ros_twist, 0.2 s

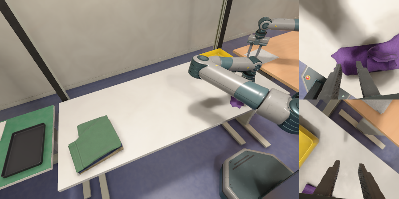R 642 -323 128, 0 0 -100, -91 -41 0, 44. L 418 32 62, 0 0 -100, 64 -77 0, 34. Base. Camera -36 863 886, 65 -27 -71, -46 -88 -9

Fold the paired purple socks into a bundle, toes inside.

right_twist: {linear: {x: 0.000, y: 0.000, z: 0.000}, angular: {x: 0.00, y: 0.00, z: 0.00}}
right_gripper: {position: 0.044}
left_twist: {linear: {x: -0.008, y: 0.012, z: -0.033}, angular: {x: 0.00, y: 0.00, z: 0.00}}
left_gripper: {position: 0.034}
cmd_vel: {linear: {x: 0.000, y: 0.000}, angular: {z: 0.00}}
